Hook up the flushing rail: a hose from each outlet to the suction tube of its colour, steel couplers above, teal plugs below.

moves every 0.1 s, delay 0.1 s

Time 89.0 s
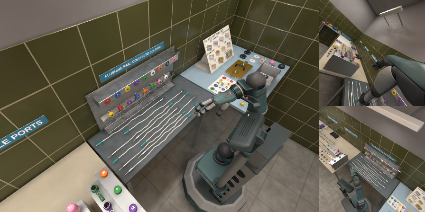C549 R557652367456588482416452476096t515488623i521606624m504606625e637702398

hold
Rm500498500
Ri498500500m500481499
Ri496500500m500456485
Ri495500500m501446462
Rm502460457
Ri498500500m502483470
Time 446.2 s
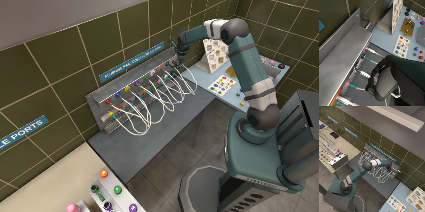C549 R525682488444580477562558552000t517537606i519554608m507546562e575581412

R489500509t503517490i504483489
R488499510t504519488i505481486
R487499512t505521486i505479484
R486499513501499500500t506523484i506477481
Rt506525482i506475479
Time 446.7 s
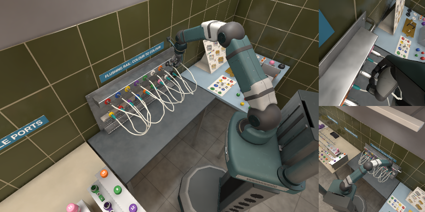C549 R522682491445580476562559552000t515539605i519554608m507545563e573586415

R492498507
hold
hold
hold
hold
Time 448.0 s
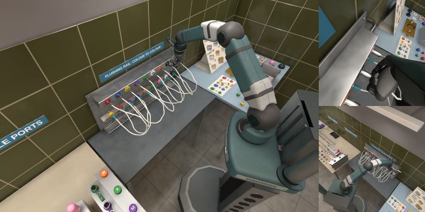C549 R522682491444580477562558552000t515539605i519554608m507545563e573585414

R503498498500500500500
R505497501
R506497503t505522484i506477479
Rt505523484
hold
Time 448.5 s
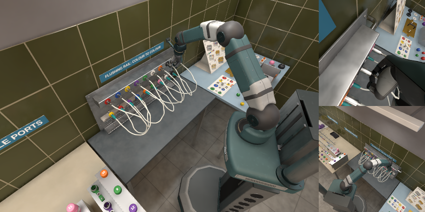C549 R521682489445580476562558553000t517543604i520549607m507545563e573584414

Rt506524482i506478478
hold
hold
R505496503
R504496503
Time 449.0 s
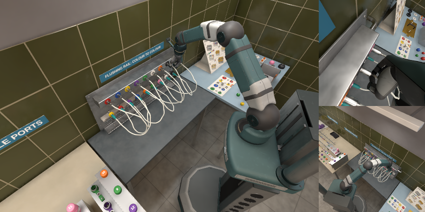C549 R522682490445580476562558553000t516543605i519549608m507545563e573584414

hold
Rt505518487i504484484m500500502
Rt503501497i501501495m500500504
Rt501487501i498517499m499499509
Rt501482502i497520499m499500506
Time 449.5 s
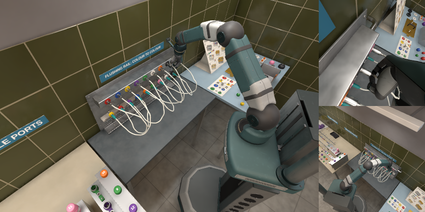C549 R522682490445580477562558553000t516542605i520550608m507545565e573584414

Rt500482502i497519500m500500506
Rt500491501i498508500m500499503
R498500498t500498500i500501500m500499503
hold
hold
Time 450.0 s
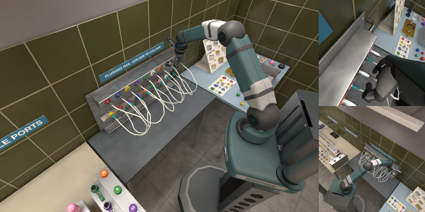C549 R523681490444580477562558552019t517523607i517571607m506543574e573584414

hold
R503494499
R506485498
R508479496
R508478494501499500500
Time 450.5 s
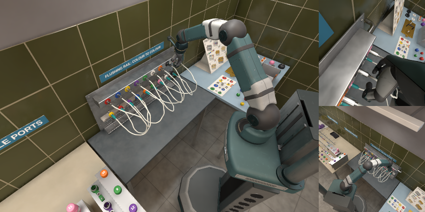C549 R524679490444580477562558552018t517524606i517570607m506543574e574582413

R510479487502495500500
R512477479505489500500
R514477470507485500500
R516477463508483500500
R518479460508482499500
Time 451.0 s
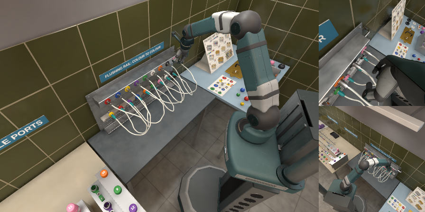C549 R530667481447581475554555564018t517524606i517570607m506543574e580570402

R519481459508482499500
R519482459508483498500
R519483460508483498500
R516486468506486498500
R512490477505490498500
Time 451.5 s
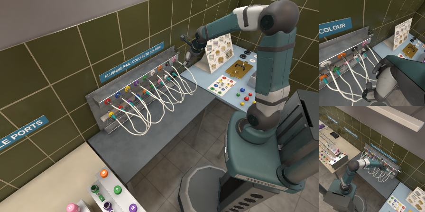C549 R540657460457586474531541586018t517524606i517570607m506543574e592556380

R506495488502494499500
hold
R499500499
R499500500500500500500
R500500500
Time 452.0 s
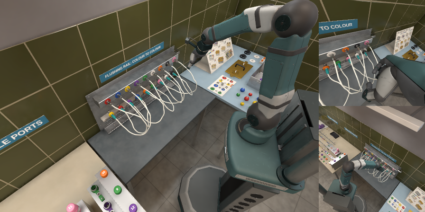C549 R544654453461588474523537590018t517524606i517570607m506543574e596553372

hold
hold
hold
hold
hold
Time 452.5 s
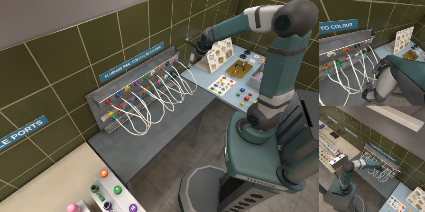C549 R544654453461588474523537590018t517524606i517570607m506543574e596553372

hold
hold
hold
hold
hold
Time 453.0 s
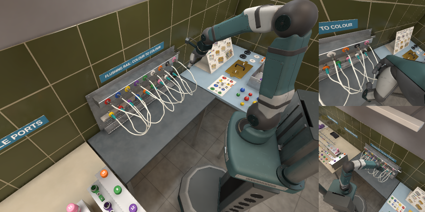C549 R544654453461588474523537590018t517524606i517570607m506543574e596553372

done
